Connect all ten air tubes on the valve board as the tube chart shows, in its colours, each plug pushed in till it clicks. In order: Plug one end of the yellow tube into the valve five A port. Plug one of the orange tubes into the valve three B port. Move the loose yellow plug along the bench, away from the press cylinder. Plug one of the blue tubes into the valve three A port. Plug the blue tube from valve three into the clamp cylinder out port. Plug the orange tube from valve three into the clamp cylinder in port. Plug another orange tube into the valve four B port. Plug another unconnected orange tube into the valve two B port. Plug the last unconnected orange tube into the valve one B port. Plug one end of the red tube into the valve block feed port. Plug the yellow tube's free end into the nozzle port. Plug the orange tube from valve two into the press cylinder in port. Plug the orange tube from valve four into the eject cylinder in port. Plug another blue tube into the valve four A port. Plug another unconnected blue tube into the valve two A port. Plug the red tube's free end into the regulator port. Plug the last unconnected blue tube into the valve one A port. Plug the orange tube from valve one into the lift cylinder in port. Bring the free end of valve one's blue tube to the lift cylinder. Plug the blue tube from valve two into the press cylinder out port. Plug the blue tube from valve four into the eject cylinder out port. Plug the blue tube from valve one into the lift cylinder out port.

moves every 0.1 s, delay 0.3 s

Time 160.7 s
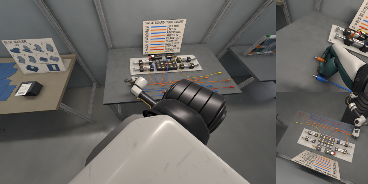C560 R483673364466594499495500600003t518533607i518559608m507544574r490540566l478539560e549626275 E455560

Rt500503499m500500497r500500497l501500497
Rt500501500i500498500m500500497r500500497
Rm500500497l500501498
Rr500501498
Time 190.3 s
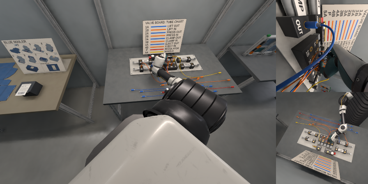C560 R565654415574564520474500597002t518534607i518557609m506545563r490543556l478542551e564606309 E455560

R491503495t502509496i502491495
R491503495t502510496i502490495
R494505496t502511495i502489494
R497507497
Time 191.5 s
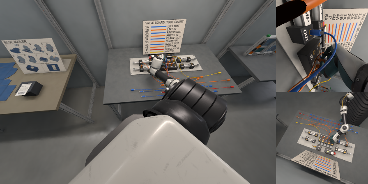C560 R561655414574564520474500597002t516534606i518557609m506545563r490543556l478542551e562608308 E455560

R500492497t501506497i501493496
Rt501505498i501494497
hold
hold
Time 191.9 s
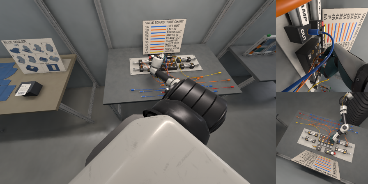C560 R561653413574564520474500597002t517534606i518557609m506545563r490543556l478542551e563607308 E455560

R499485501t501506497i501493496
R497475502
R490476501t501507497
R484491498
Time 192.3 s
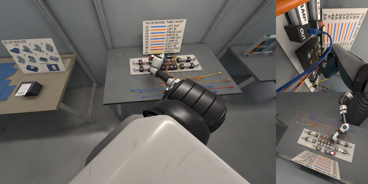C560 R561653413574564520474500597002t517534606i518557609m506545563r490543556l478542551e564606308 E455560

R485508497
R492520499
R499521499
R504514500
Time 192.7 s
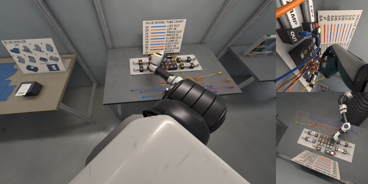C560 R557646413574564520474500597002t517534606i518557609m506545563r490543556l478542551e562606309 E455560

R515505500
R525502501
R527499501
R520498501
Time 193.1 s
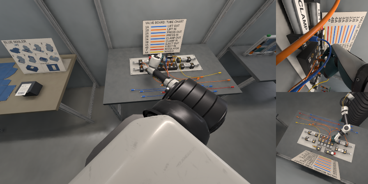C560 R558654413574564519474500597002t517534606i518557609m506545563r490543556l478542551e560608308 E455560

R510497500
R501497499
R493496499
R489495498
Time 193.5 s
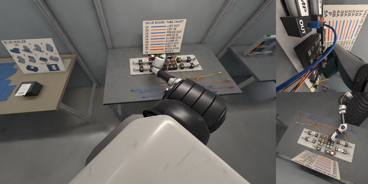C560 R567654414574564520474500597002t517534606i518557609m506545563r490543556l478542551e566605308 E455560

R487494498
R488495498
R491496499
hold
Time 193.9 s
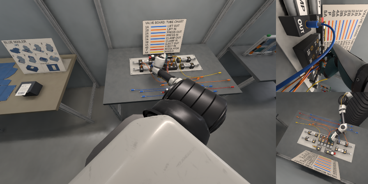C560 R565653414574564520474500597002t517534606i518557609m506545563r490543556l478542551e565605308 E455560

hold
hold
R501502499
R502504500t501506497
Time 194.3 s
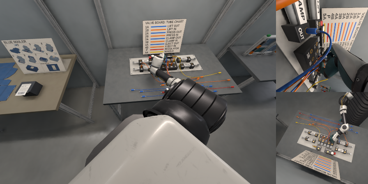C560 R562652414574564520474500597002t517534606i518557609m506545563r490543556l478542551e563606308 E455560

R501506500
R500504499t501506498
R498504497
R497503496i501494497
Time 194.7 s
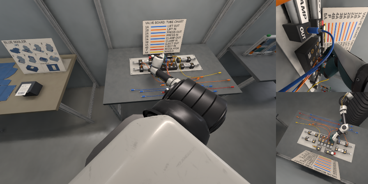C560 R563654414574564520474500597002t517534606i518557609m506545563r490543556l478542551e562607308 E455560

R497503496t501507497i501493496
R498503497i502492495
R498503497t502509496i502490494
R498504497t502510496i502489494
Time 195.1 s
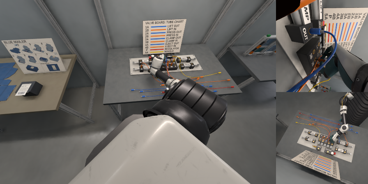C560 R562655414574564520474500597002t517534606i518558609m506545563r490543556l478542551e562608308 E455560

R499505497t502511495i502488493
R500507498
R501507498
hold
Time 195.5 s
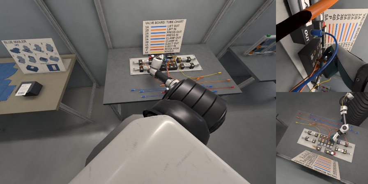C560 R561655414574564520474500597002t516534606i518558609m506545563r490543556l478542551e561608308 E455560

hold
R500500498
R499496499
R497493498
R494490496
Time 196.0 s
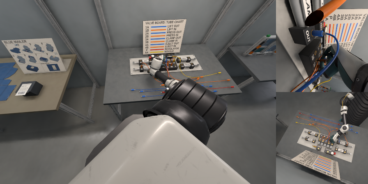C560 R561656414574564520474499597002t516534606i518558609m506545563r490543555l478542551e561608308 E455560

Rt502508496i502491495
Rt501505498i501493497
hold
hold
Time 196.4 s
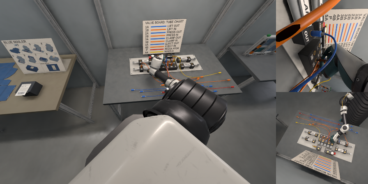C560 R559654413574564520474500597002t517534606i518558609m506545563r490543556l478542551e562608307 E455560

R504500503i501494496
R509502505
R508503505
R503504501
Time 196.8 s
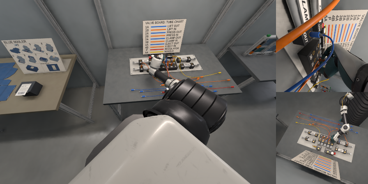C560 R559654413574564520474500597002t517534607i518557609m506545563r490543556l478542551e562608308 E455560

R498503498
R496502496
R496502495t501507497i501492496
R496502496t502508496i502491495
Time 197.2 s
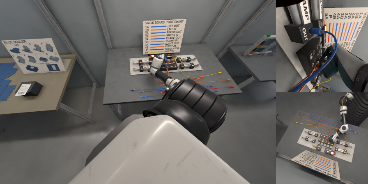C560 R562656414574564520474500597002t517534607i518557609m506545563r490543556l478542551e561608308 E455560

Rt502509496i502490495
R499502498t502510495i502489493
Rt502511495i502488493
R500503497t502512494
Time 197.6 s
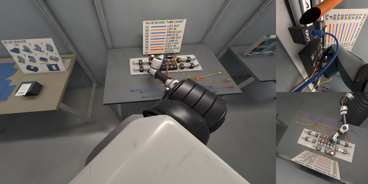C560 R561656414574564520474500597002t517534606i518558609m506545563r490543556l478542551e561608308 E455560

R500505497
R500507498
R500507498
hold
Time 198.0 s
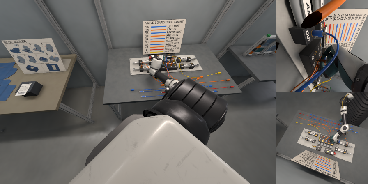C560 R561656414574564520474500597002t516534606i518558609m506545563r490543556l478542551e561608308 E455560

hold
R500500499
R499496499
R497493499
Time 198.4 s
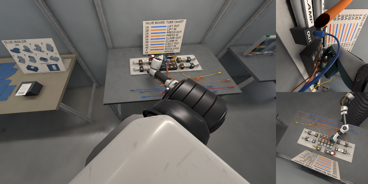C560 R561657414574564520474500597002t516534606i518558609m506545562r490543555l478542551e560609308 E455560

R495491499t502510495i502489493
R496491498t501507497i501492495
Rt501506497i501493496
hold
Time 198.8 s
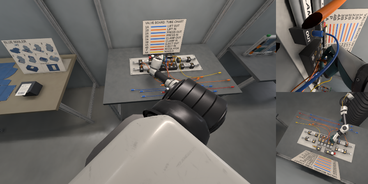C560 R560656413574564520474500597002t517534607i518557609m506545563r490543555l478542551e561608307 E455560

hold
hold
hold
hold
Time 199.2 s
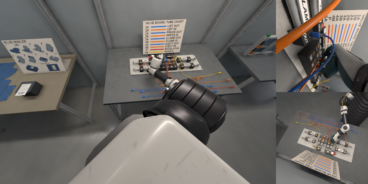C560 R560654413574564520474500597002t517534607i518557609m506545563r490543556l478542551e561608308 E455560

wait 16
R500499498499500504500
R501499497498500507500t501507497
R502499497498500510500
R501499498498500510500
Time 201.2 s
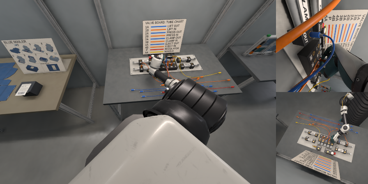C560 R560654413573565519474500597002t517534607i518557609m506545563r490543556l478542551e562608308 E455560

R501499499
R499501499499500503500
R499502499
R499502499
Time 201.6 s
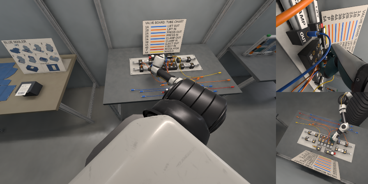C560 R560655412565574518474500597002t517534607i518557609m506545563r490543556l478542551e567604308 E455560

hold
R499500499
hold
hold
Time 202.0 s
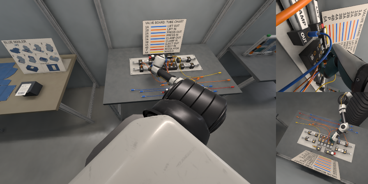C560 R560656412564574517474500597002t517534607i518557609m506545563r490543556l478542551e566604308 E455560

Rt502508496i502491495
Rt501510496i502490494
Rt502511495i503489493
R500499500t502513494i503487492
R500498500t502514493i502486491
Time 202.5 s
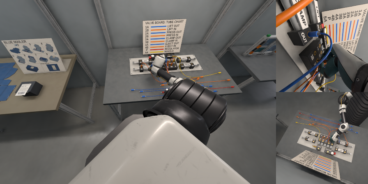C560 R560656412565574517474500597002t517534607i518557609m506545563r490543556l478542551e566605308 E455560

R500498500
R500497500t502510495i502489494
R500498500t501507496i501492495
R500499500
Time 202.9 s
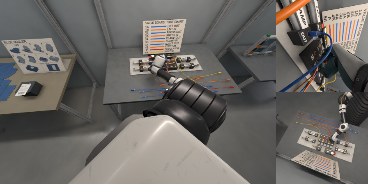C560 R560656413564575517474500597002t517534607i518557609m506545563r490543556l478542551e566604308 E455560

R500501500
R500502499
hold
R499501499
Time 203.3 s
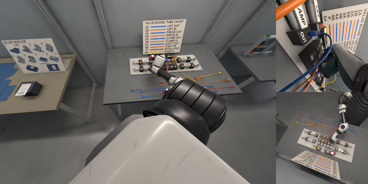C560 R560657413564574517474500597002t517534607i518557609m506545563r490543556l478542551e566605308 E455560

Rt502509496i502491495
Rt502510495i502490494
Rt502511494i502489493
Rt502514493i503486491
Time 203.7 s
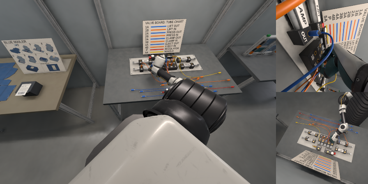C560 R560657413565574517474500597002t517534607i518557609m506545563r490543556l478542551e565605308 E455560

R499501499t503517491i504484489
R499503499
R499504499i504483489
R499505499
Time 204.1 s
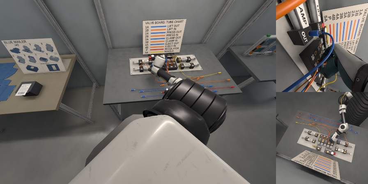C560 R560657413565574517474500597002t517534607i518557609m506545563r490543556l478542551e565605308 E455560

R499505500
R499504499
hold
hold
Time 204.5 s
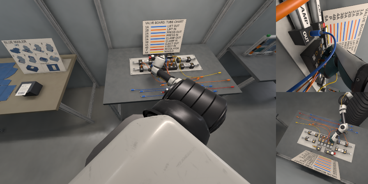C560 R560658413565574518474500597002t516534607i518557609m506545563r490543556l478542551e565606308 E455560

hold
R499506499t504522487i505480485
R499508499t504523486i505479484
R499510499
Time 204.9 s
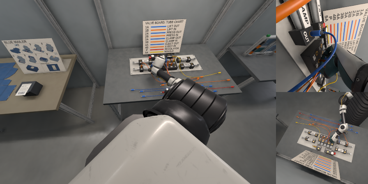C560 R560659414565574518474500597002t516534607i518557609m506545563r490543556l478542551e564606309 E455560

R500512499
R500513499
R500512499
R499513498499501500500
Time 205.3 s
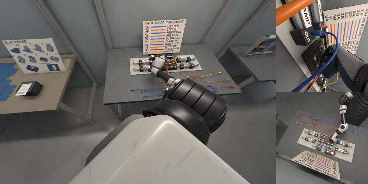C560 R561660414565574518474499597002t515534607i518557609m506545563r490543556l478542551e563607309 E455560

R499514498
hold
hold
R500505499i505479485
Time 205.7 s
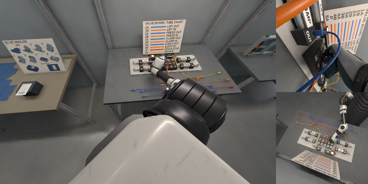C560 R561660415565574518474499597002t515534607i518557609m506545563r490543556l478542551e562607310 E455560

R500498499t504517490i503485489m500499503r500499502l500499501
R499495499t503505498i501497496m500498507r500498506l501499503
R498493499t502497500i499506499m500499507r501497507l501497506
R495490498t502495500i499508499m500500506r500499508l501498507
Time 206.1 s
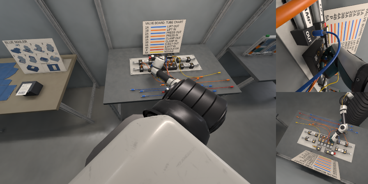C560 R561660414565574517475500597002t516534607i519557609m506545563r490542556l478542551e563607309 E455560

R493486498t501495500i498508500m500500503r500500507
R490480496t500497500i499503500m500500504
R486474494t499500500r500500501l500500501
R482468487t500501500
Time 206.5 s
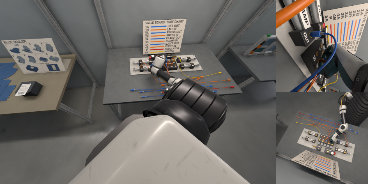C560 R559657413565574517475500597009t518529607i518564607m506544571r490540565l479539558e565605308 E455560

R480465479
R482470471
R486477468
R490485471
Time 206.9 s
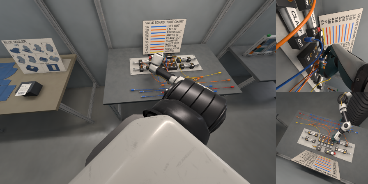C560 R553647408565574517475500597009t518529607i518565607m506543574r490540566l479539559e570602308 E455560

R493490478
R496495487
hold
hold
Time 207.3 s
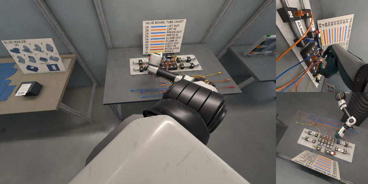C560 R549640398565574517474500597009t518530607i518565607m506543574r490540566l479539559e578596307 E455560

hold
hold
R499498499 B500498498
B499493494
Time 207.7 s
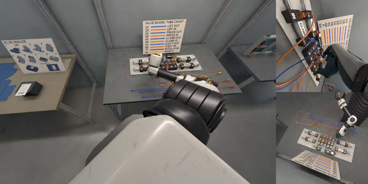C560 R549640397565574517475500597009t518530607i518565607m506543574r490540566l479539559e578595306 E455560

B498487489
B497482484
B496477480
B495473476
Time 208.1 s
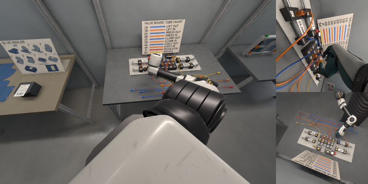C560 R549639397565574517475500597009t518530607i518565607m506543574r490540566l479539559e580595307 E455560

R499498499 B494469472
B494465469
B493461466
B492458463
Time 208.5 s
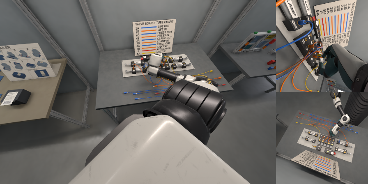C560 R549640397565574517475500597009t518530607i518565607m506543574r490540566l479539559e579595306 E455560

B491457461
B491455460
B491453458
B491454458
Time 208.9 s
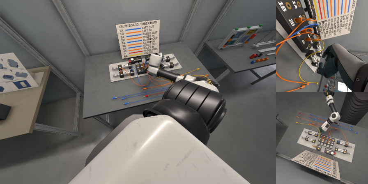C560 R549640397565574517475500597009t518530607i518565607m506543574r490540566l479539559e579595306 E455560

B491453458
B491454459
B492455460
B492458462
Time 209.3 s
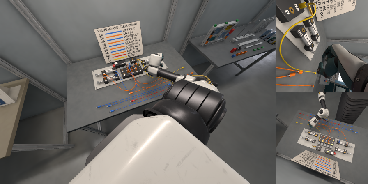C560 R549640396565574517475500597009t518530607i518565607m506543574r490540566l479539559e579595306 E455560

B492459464
B493463467
B494466470
B495471474
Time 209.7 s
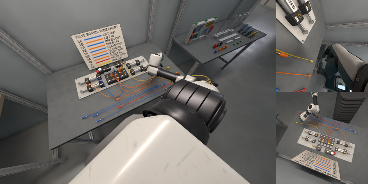C560 R549640396565574517475500597009t518530607i518565607m506543574r490540566l479539559e578595306 E455560

B496475478
B496480482
B497485486
B498490491
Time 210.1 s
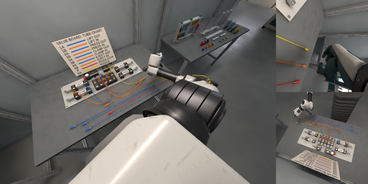C560 R548640396565574517475500597009t518530607i518565607m506543574r490540566l479539559e578595306 E455560

hold
hold
hold
hold
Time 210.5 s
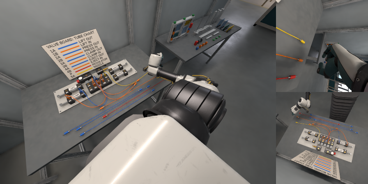C560 R548640396565574517475500597009t518530607i518565607m506543574r490540566l479539559e578595306 E455560

hold
hold
hold
hold
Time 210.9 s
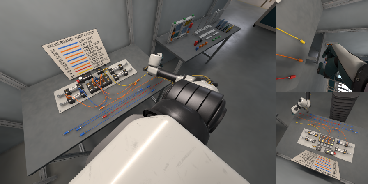C560 R549640397565574517475500597009t518530607i518565607m506543574r490540566l479539559e579595306 E455560

hold
R501508499500499500500
R504517499500497500500
R507526499499493501500
R508526500499488502500
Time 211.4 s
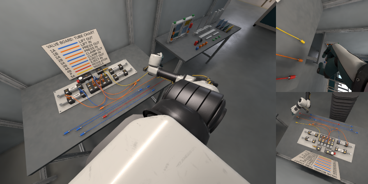C560 R549640397565574517475500597009t518530607i518565607m506543574r490540566l479539559e578596306 E455560

R508527500499484503500
R507526499499482504500
R507526499499483504500
R506525499499485503500
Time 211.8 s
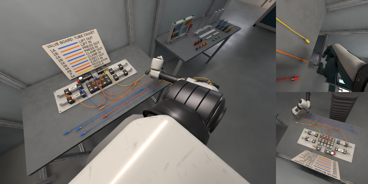C560 R552650397561575523464501593009t518530607i518565607m506543574r490540566l479539559e582594303 E455560

R505523499499490502500
R504519499499494501500
R502511499
hold
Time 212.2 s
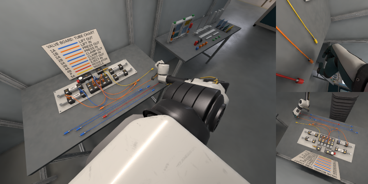C560 R554660397552578534445500584009t518530607i518565607m506543574r490540566l479539559e586592300 E455560

hold
hold
R500503501
R501509501500501500500
